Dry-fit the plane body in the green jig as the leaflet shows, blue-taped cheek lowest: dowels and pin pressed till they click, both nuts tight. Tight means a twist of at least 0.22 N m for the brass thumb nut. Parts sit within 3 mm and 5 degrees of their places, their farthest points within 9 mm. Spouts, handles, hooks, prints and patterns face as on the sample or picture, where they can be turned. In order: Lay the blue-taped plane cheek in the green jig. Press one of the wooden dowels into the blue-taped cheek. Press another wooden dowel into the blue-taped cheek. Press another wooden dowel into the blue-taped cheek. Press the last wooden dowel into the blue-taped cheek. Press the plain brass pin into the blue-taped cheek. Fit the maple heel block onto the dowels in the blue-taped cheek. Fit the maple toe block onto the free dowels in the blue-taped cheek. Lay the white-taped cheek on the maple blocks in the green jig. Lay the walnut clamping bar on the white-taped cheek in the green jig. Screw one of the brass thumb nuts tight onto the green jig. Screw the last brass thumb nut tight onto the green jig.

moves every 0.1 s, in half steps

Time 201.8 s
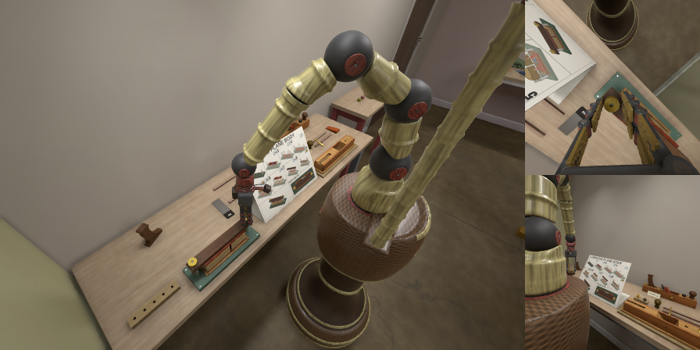C544 R484698395501600500516500401039e548545399

R504496501500384500500
R503496500500386500500
R503498500500386500500
R501498501501384501500
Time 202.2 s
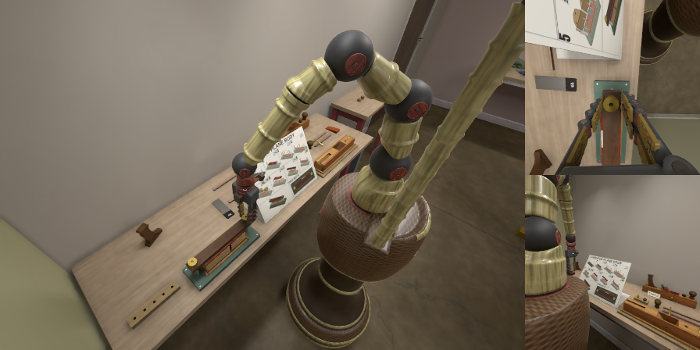C544 R484698395501600500583499444039e548545399

R501496501501384501500
R503496500500384500500
R503496500501384499500
R503496500501384499500
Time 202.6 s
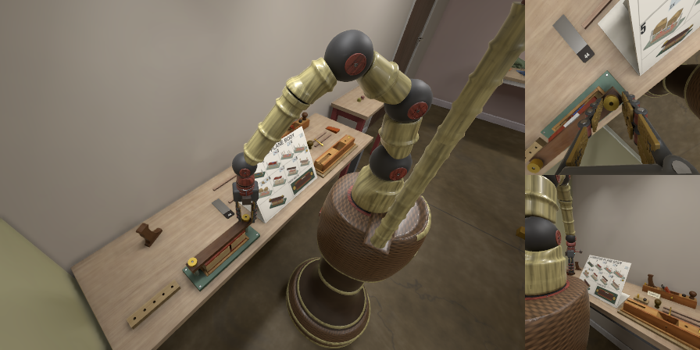C544 R484698395501600500597499522039e548545399

R503496500500384500500
R504496501500386500487
R504496501500386500500
R503496500500392500500
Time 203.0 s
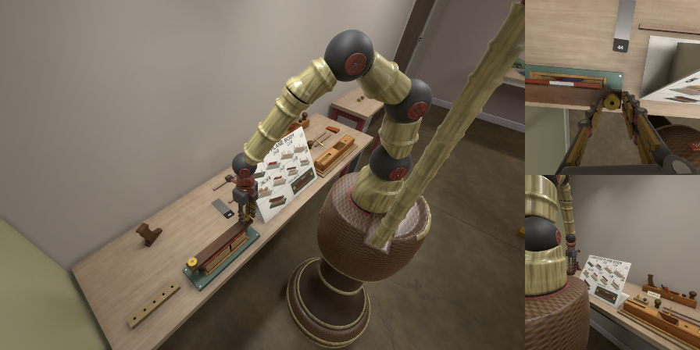C544 R484698395501600500559499581039e548545399

R503496500500430500500
R501496501500472500500
hold
hold
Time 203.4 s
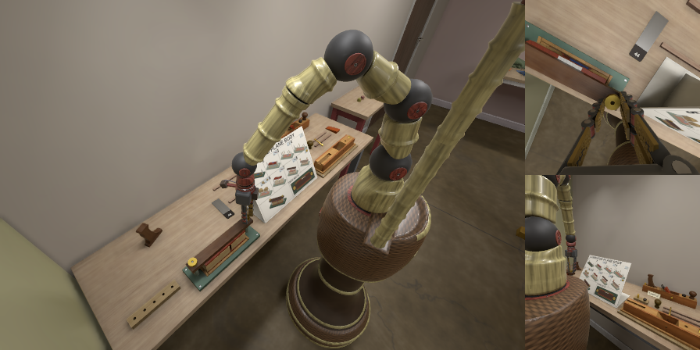C544 R484698395501600500521500598031e548545399

hold
hold
R503496500500546503500
R503496500500590503500
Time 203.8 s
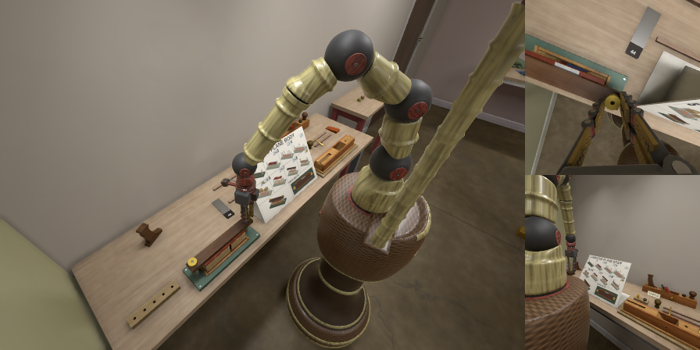C544 R484698395501600500532500595030e548545399

R503496500499614501500
R503496503497614500500
R503496503499616501500
R506496503499616501500
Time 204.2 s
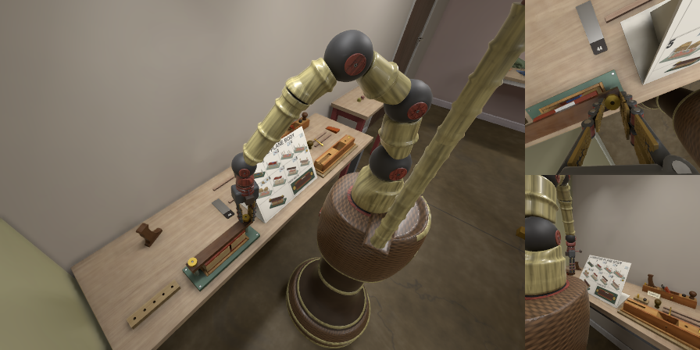C544 R484698395501600500590499543030e548545399

R506496503499616501500
R506496503500616500500
R507498504500616500500
R508498503500616500500
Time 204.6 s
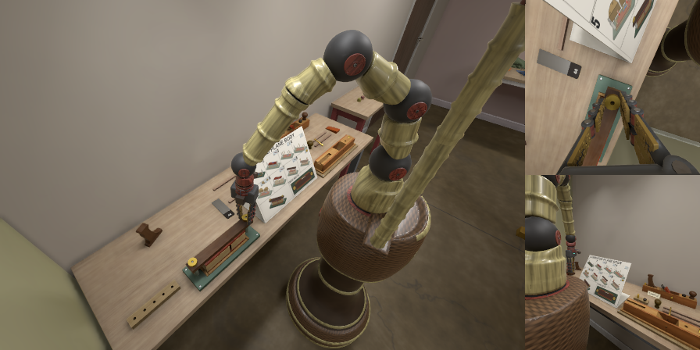C544 R483698395500600500589500454030e548545399

R508498503500616500500
R511498503500616500500
R511498503500616500500
R511498503500616500500
